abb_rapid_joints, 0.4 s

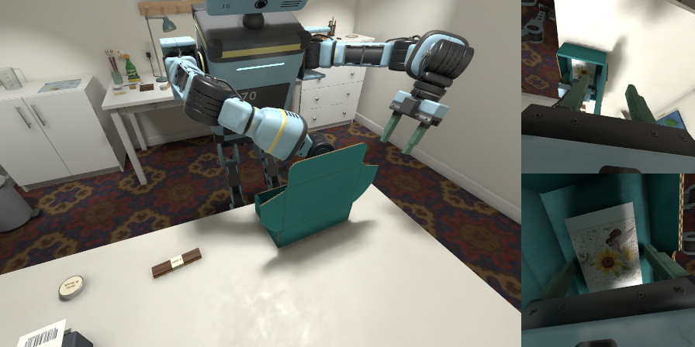R joints 115 0 -119 76 -83 72 -19, 497 -5 838, 1 -17 -98, -100 -6 0, 110. L joints 116 44 -82 84 -75 85 -45, 569 218 1056, 4 -35 -94, 100 6 2, 60. Torso joints 441. Base. Camera 954 -304 1391, -74 27 -62, 36 93 -2
T_ROB_R: MoveAbsJ [115.5,-0.2,-118.7,76.3,-83.4,72.3,-18.7], vmax, fine, tool0;
T_ROB_R: g_MoveTo 110.0;
T_ROB_L: MoveAbsJ [116.1,44.2,-82.2,84.4,-74.6,85.3,-45.3], vmax, fine, tool0;
T_ROB_L: g_MoveTo 59.5;
Set_torso [440.9];
Set_base [0.0,0.0,0.0];

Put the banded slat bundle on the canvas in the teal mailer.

T_ROB_R: MoveAbsJ [124.3,9.5,-115.3,89.2,-80.0,76.4,-18.0], vmax, fine, tool0;
T_ROB_L: MoveAbsJ [115.9,44.1,-82.4,84.3,-74.7,85.2,-45.3], vmax, fine, tool0;
Set_torso [441.8];
Set_base [0.1,0.1,0.0];
